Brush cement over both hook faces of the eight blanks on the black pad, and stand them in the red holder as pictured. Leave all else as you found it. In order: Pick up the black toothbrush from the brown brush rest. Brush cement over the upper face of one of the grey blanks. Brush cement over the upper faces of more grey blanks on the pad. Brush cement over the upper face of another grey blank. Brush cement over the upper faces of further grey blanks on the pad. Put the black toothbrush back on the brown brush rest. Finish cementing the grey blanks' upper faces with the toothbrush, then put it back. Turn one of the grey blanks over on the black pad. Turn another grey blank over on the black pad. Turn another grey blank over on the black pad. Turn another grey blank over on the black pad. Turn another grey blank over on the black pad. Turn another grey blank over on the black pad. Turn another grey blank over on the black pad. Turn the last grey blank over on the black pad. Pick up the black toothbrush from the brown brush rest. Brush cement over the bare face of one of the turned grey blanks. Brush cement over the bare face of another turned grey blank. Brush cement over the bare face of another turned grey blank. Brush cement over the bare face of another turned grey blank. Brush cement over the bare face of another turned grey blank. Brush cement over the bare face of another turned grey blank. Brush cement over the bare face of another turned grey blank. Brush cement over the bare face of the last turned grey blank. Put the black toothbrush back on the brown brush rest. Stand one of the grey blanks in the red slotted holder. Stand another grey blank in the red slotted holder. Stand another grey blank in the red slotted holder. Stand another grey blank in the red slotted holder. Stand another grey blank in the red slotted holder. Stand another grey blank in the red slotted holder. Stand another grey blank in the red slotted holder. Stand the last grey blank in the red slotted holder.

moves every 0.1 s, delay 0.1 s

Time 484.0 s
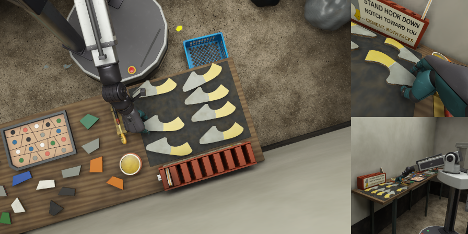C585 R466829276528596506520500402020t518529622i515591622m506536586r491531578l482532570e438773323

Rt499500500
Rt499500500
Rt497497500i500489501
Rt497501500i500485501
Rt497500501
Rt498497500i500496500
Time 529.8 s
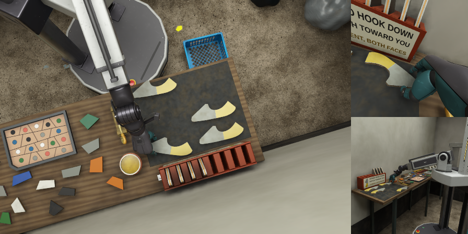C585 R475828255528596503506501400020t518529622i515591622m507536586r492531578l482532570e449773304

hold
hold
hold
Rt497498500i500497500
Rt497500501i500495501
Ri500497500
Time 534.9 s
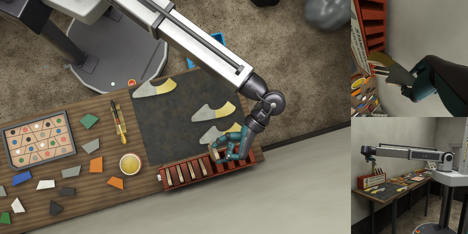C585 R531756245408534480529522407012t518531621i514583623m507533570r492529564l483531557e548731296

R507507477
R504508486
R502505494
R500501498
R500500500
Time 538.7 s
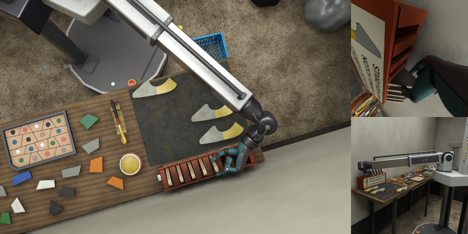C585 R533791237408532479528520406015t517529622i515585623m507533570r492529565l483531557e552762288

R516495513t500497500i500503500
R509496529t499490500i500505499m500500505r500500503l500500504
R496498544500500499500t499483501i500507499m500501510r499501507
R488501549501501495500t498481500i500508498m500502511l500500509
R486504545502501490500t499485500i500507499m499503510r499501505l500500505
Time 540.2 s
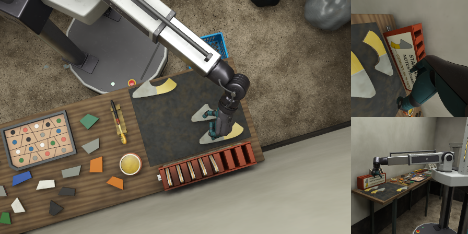C585 R528800271447584491537514408045t515504622i515591622m507536587r492532578l482532570e520750315

R494510506505501482500
R494510505504501482500
R494510505504501482500
R494511506505501481500
R494511506505501481500
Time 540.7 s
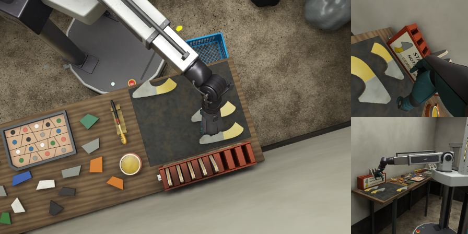C585 R526806274479598500539508408044t515504622i515591622m507536587r492532578l482532570e503752316

R494510506505501482500
R493512506505501482500
R493515508504501482500
R491520513504501482500
R489523516504501484500
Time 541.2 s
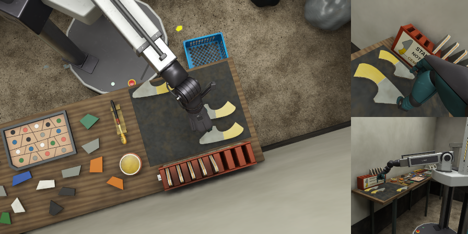C585 R524812278510599508540503408044t515504622i515591622m507536587r492532578l482532570e488758317

R489523516503501490500
R492519514501500496500
R496511509
hold
hold
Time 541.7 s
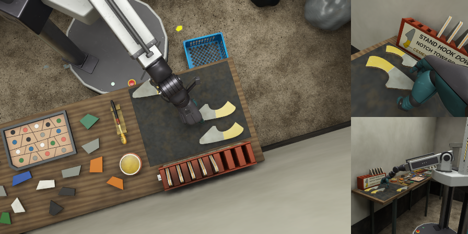C585 R520822286526596511539500408044t515504622i515591622m507536587r492532578l482532570e478768323

hold
Rt500502500
Rt501512501
Rt501512501
Rt501512501
Rt501508500
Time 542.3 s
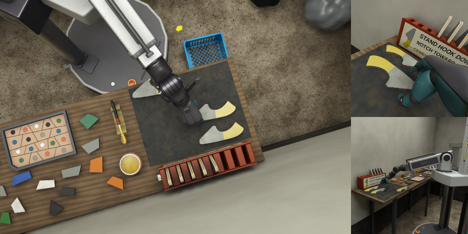C585 R520822286525596511539500408036t516513623i515591622m507536587r492532578l482532570e478768323

hold
Rt501504500
Rt501504500
Rt501504499
hold
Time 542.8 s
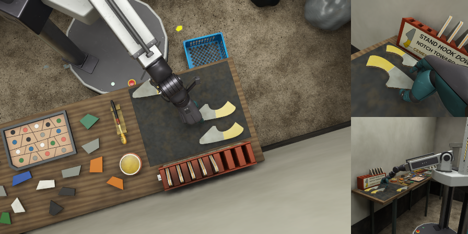C585 R520822286525596511539500408026t518523623i515591622m507536587r492532578l482532570e478768323

Rt500503499
Rt500504499
R501501499t500504499
R501508499
R501514500t500501500
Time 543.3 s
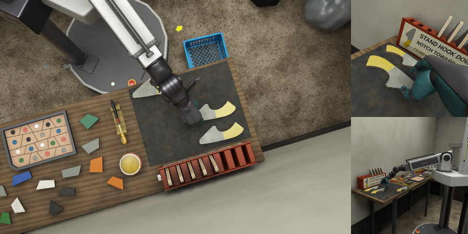C585 R520824286525596511539500408020t518529621i515591622m507536587r492532578l482532570e478769323

R500516500
R500515499
R500509499
R501503500
R501502500
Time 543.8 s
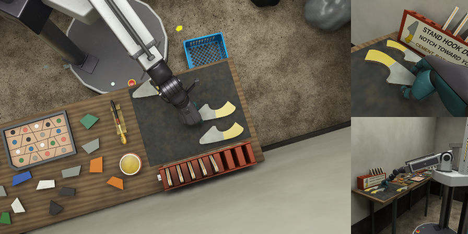C585 R519829286525596511539500408019t518529621i515591622m507536587r492532578l482532570e478773323

hold
Rt497496501i500488501
Rt497499501i500485501
R501501499
Rt497499500i500494501
Rt498505498i501491500m500499497r500499497l500499498
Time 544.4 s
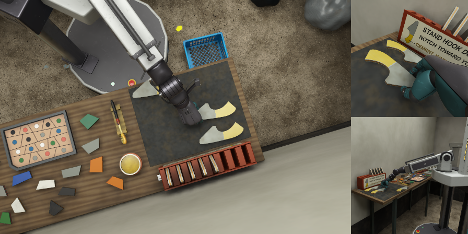C585 R520829286525596511539500408016t518528622i515582623m507536587r492532578l482532570e478773323

Rt498511496i501485500m500498496r500499496l501499496
R501500500t499512496m500498496r500499496
R501494500500500502500m500498496r500499496l502500496
R502486500500500503500m500498496r500499496l502500496
R504473500499501507500m500499496r500499496
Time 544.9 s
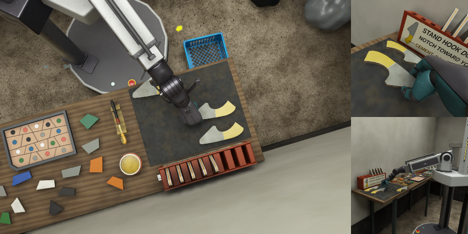C585 R520827286524597511539501408014t517528621i515581623m507534581r492530574l483531565e479772323

R506460500499503511500t501512496m500499496r500499496l501499496
R507453499499504514500m500499496r500499496l500499496
R508451499499503515500m500499496r500499496
R507450499500503515500m500499496r500499496l500500498
R506451499500503516500m500499496r500499496l500500498
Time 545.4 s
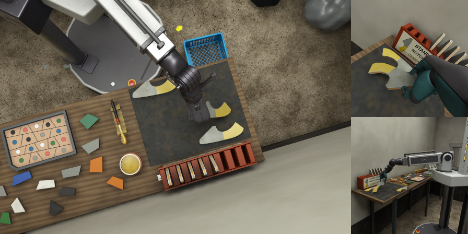C585 R522802286499600509532509406013t516529621i514581623m507532574r492528568l484530559e492747324

R507461498498501516500
R507473498497500517500m500500497r500500497
R506482497496499517500
R505488496496498517500
R505491496496498517500
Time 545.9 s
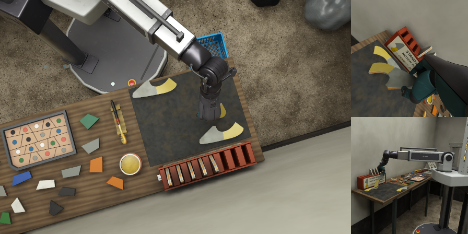C585 R524787285469595503529512405013t517529621i514581623m507532570r492528565l483530557e509735324

R505493496496498517500
R505495497495498517500
R505497497495498517500
R505498497495497517500
R505498496495497517500
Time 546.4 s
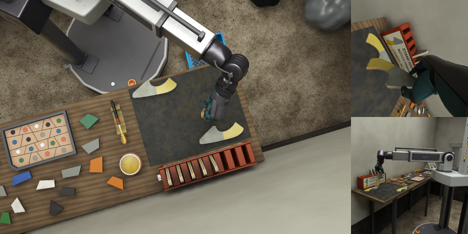C585 R525784283443582494528513405013t517529621i514581623m507532570r492528565l483530557e521737325

R504498496495498517500
R504498496495498517500
R504497496496497517500
R503498496496498516500
R503498496495498516500t501511497m500501500r500501498
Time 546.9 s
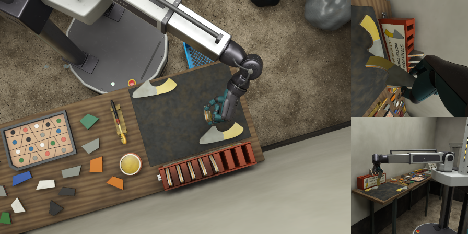C585 R526782281420559485528513405013t517529621i514581623m507532570r492528565l483530557e534744327

R504498497495498515500
R503499497497498512500
R501500498498499509500
R500499499
hold
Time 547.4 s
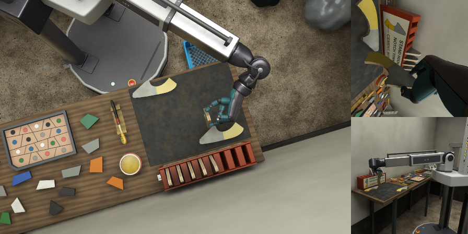C585 R527780279410538479527513405013t518528621i515581623m507533570r492529564l483530557e541752328

R501500499500499500500
hold
hold
B501499500
B505494500
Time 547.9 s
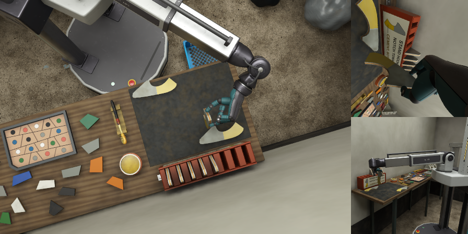C585 R527780279410538478528513405013t518528621i515581623m507533570r492529564l483530557e541752328

B512487500
B515483500
R501502497 B510488500
hold
hold
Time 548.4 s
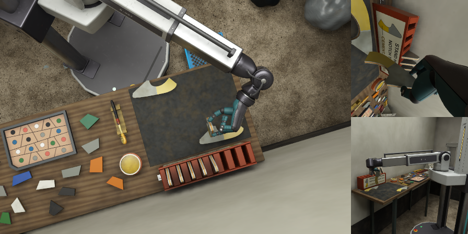C585 R529781271410538479528513405014t518528621i515581623m507533570r492529564l483530557e543752320

hold
hold
hold
hold
hold
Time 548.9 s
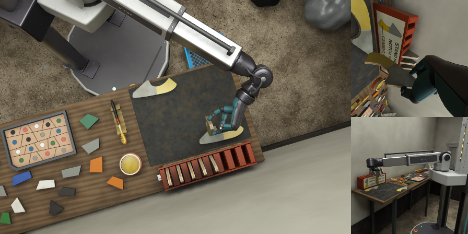C585 R529780272410538478528513405014t518528621i515581623m507533570r492529564l483530557e543752321

R501498499
R502491496
R505482493500500501500
R508472488
R510463484499500501500
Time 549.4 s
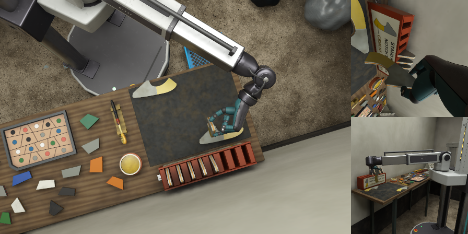C585 R530775270410537478528513405014t518528621i515580623m507533570r492529564l483530557e544749319

R511460483499499502500
R511461484
R508469488
R505479492499500501500
R503489495
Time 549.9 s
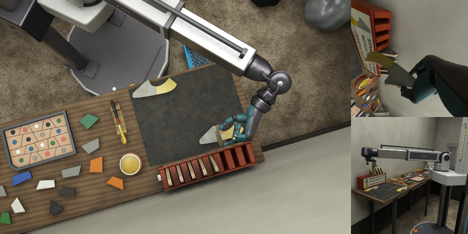C585 R535756262409536478529513405014t518528621i515581623m507533570r492529564l483530557e550733312

hold
hold
hold
hold
R503501493501500502500
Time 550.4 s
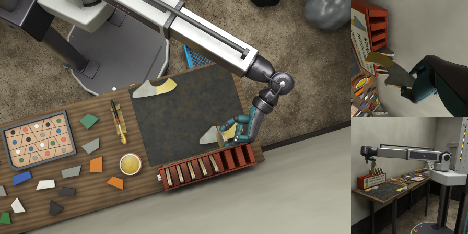C585 R536754262409535477529512405014t518528621i515581623m507533570r492529564l483530557e551731311

R506503485502499503500
R510504476502499504500
R511505470503499504500
R511505467502499503500
R510505469
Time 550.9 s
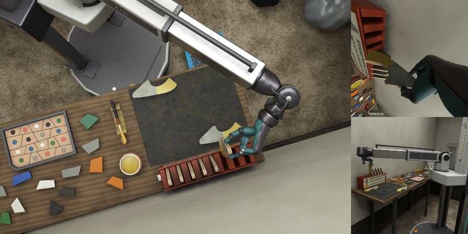C585 R541756249407530478529518406014t518528621i515580623m507533570r492529564l483530557e557733299

R507507477500500501500
R504508486
R502505494
hold
R500500500
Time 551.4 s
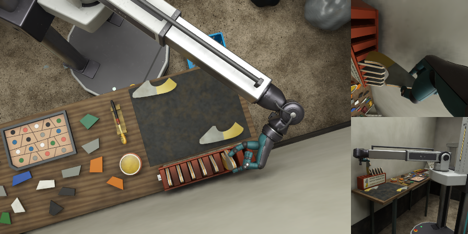C585 R543759242407529478528519406014t518528621i515580623m507533570r492529564l483530557e560736292

hold
hold
R500500499501500498500
R500502498501500497500
R500508498
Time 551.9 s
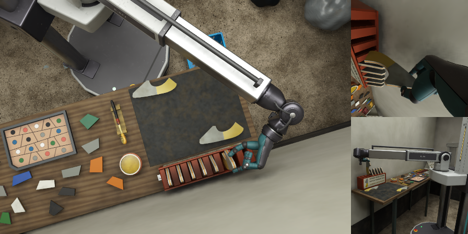C585 R543759241407531478529519406014t518528621i515580623m507533570r492529564l483530557e560736292

R500513498
R500509499
hold
hold
hold
hold
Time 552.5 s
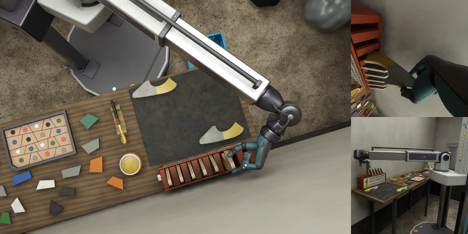C585 R543763241408532478529519406014t518528621i515580623m507533570r492529564l483530557e559739292

R500509499501500500500
R500518498
R500526498
R500532498
R501536498
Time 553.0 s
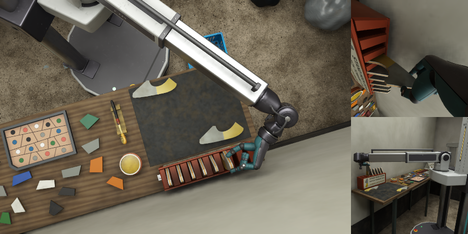C585 R543774240408531478529520406014t518528621i515580623m507533570r492529564l483530557e560748291

R501537498
R501531498
R500523498
R500518498
R500514499
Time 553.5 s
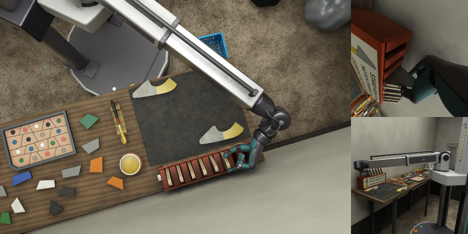C585 R543788239408531478529520406014t518528621i515580623m507533570r492529564l483530557e560760290

R500508499
hold
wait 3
R500499500t501508498i501491500
R500498500t500503499i500497500
R500498500t499500500i500501500r500501500
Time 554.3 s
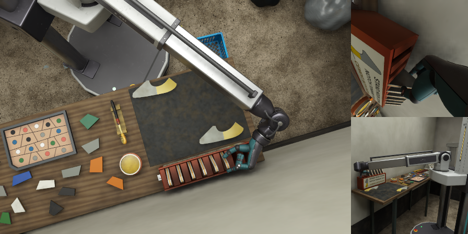C585 R543791239408532478529519406014t518528621i515581623m507533570r492529564l483530557e560763290

R502498500t500499500r500500501
R508497503r500499500
R514494506t500499500i500501500r500500499
R514484506t499495500i500504500m500500502r500500501l500500501
R511474504t498489500i500508499m500501507r499501504l500500506
